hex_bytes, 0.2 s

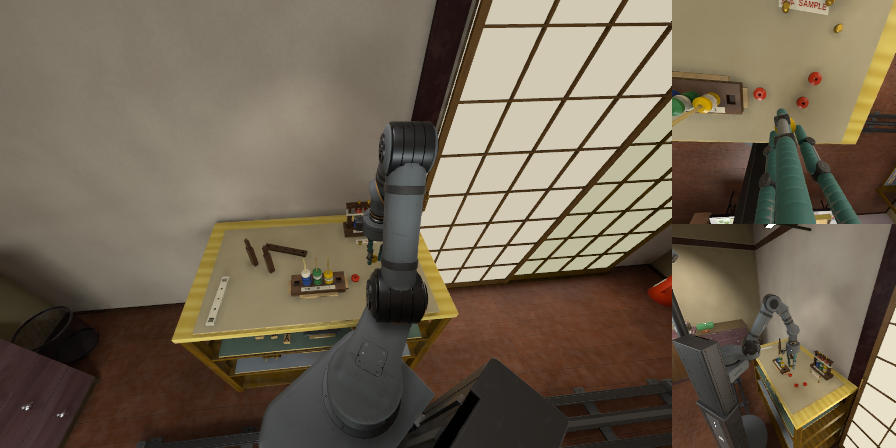R 134 700 545, 1 100 0, 60 -1 80, 32. Base. Camera 867, 0 70 71, 100 0 0

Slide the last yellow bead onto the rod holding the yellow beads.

992688726800800800FDF800800800
